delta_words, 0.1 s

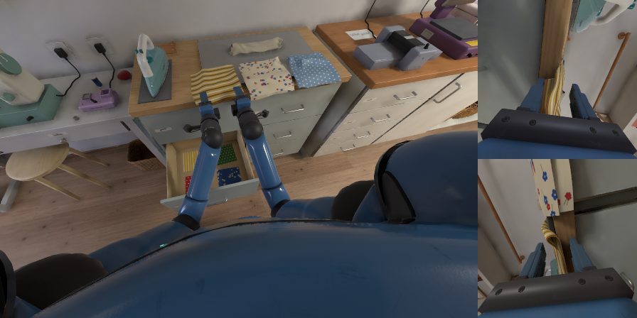R -8 479 580, -25 10 96, 2 99 -10, 47. L -146 479 543, -25 11 96, -2 -99 11, 50. Base. Camera 1334, 0 88 48, 100 0 0

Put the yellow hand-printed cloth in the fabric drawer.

R up 2 near 1 tipaway 0 close 40 L up 1 near 2 tipaway 0 close 40 B500500500
